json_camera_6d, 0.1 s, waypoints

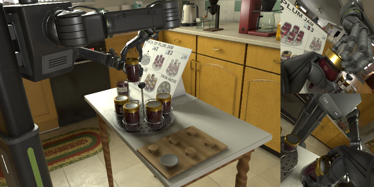R -37 -161 1163, -5 89 46, -99 3 -17, 60, tips 12 5 104, 18 77 105, 3 79 105, -11 74 102, -24 74 92. L -34 -109 1179, 16 53 -83, -99 12 -12, 56, tips 12 -4 105, 17 -72 105, 3 -73 106, -11 -74 102, -24 -76 91. Base. Camera 532, -7 -92 -39
{"right": {"position": [-0.037, -0.161, 1.163], "rotation": [0.165, 0.457, -0.874, -0.985, 0.034, -0.168], "gripper": 0.060, "thumb": [0.012, 0.005, 0.104], "index": [0.018, 0.077, 0.105], "middle": [0.003, 0.079, 0.105], "ring": [-0.011, 0.074, 0.102], "little": [-0.024, 0.074, 0.092]}, "left": {"position": [-0.034, -0.109, 1.179], "rotation": [-0.039, -0.842, -0.538, -0.986, 0.121, -0.118], "gripper": 0.056, "thumb": [0.012, -0.004, 0.105], "index": [0.017, -0.072, 0.105], "middle": [0.003, -0.073, 0.106], "ring": [-0.011, -0.074, 0.102], "little": [-0.024, -0.076, 0.091]}, "base": [0.000, 0.000, 0.000]}

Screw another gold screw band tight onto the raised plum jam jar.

{"right": {"position": [-0.037, -0.156, 1.166], "rotation": [0.163, 0.369, -0.915, -0.986, 0.104, -0.133], "gripper": 0.046, "thumb": [0.012, 0.023, 0.103], "index": [0.018, 0.068, 0.106], "middle": [0.003, 0.073, 0.105], "ring": [-0.011, 0.071, 0.102], "little": [-0.024, 0.074, 0.092]}, "left": {"position": [-0.034, -0.109, 1.179], "rotation": [-0.042, -0.843, -0.536, -0.984, 0.129, -0.124], "gripper": 0.041, "thumb": [0.013, -0.044, 0.099], "index": [0.017, -0.049, 0.103], "middle": [0.003, -0.059, 0.103], "ring": [-0.010, -0.066, 0.101], "little": [-0.023, -0.071, 0.092]}, "base": [0.000, 0.000, 0.000]}
